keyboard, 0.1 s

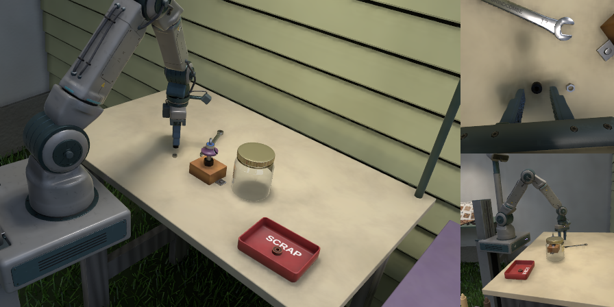R -96 727 1261, 0 100 0, 14 0 -99, 38. Base. Camera 763, 6 52 85, 99 -11 0

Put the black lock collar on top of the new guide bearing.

> f3
